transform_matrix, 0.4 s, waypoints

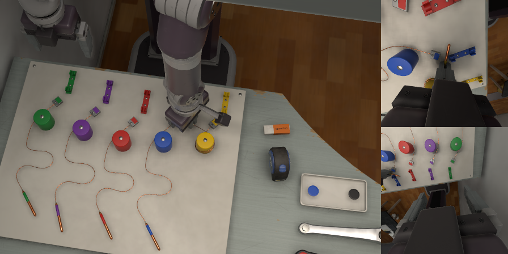R 304 -182 201, 0 0 -100, 0 -100 0, 94. L 360 90 14, -6 4 -100, -86 51 7, 4. Base. Camera 774 149 1117, -34 -5 -94, -14 99 0
right matrix: 1.000 0.000 -0.002 0.304 0.000 -1.000 0.000 -0.182 -0.002 0.000 -1.000 0.201; gripper: 0.094
left matrix: -0.511 -0.857 -0.058 0.360 -0.859 0.510 0.041 0.090 -0.006 0.071 -0.997 0.014; gripper: 0.004
base: 0.000 0.000 0.000

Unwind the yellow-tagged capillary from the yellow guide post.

right matrix: 1.000 0.000 -0.002 0.304 0.000 -1.000 -0.001 -0.182 -0.002 0.001 -1.000 0.201
left matrix: -0.622 -0.778 -0.089 0.361 -0.783 0.616 0.085 0.097 -0.011 0.123 -0.992 0.044; gripper: 0.000
